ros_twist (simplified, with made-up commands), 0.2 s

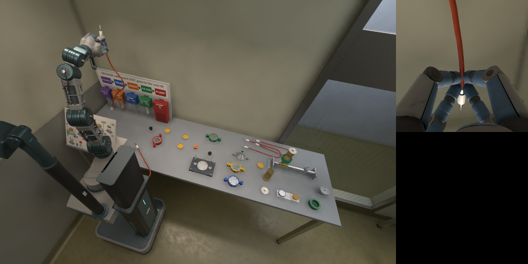R 169 -533 735, 17 -98 -11, 71 5 70, 10, tips 0 -13 157, 15 0 157, 0 15 156, -14 0 156. Base. Camera -623 354 1183, 13 -65 -75, -96 -27 6

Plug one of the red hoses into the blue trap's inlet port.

twist: {linear: {x: 0.000, y: 0.000, z: 0.000}, angular: {x: 0.00, y: 0.00, z: 0.00}}
gripper: {position: 0.000}
thumb: {thumb_x: 0.000, thumb_y: 0.000, thumb_z: 0.000}
index: {index_x: 0.000, index_y: 0.000, index_z: 0.000}
middle: {middle_x: 0.000, middle_y: 0.000, middle_z: 0.000}
ring: {ring_x: 0.000, ring_y: 0.000, ring_z: 0.000}
cmd_vel: {linear: {x: 0.000, y: 0.000}, angular: {z: 0.00}}
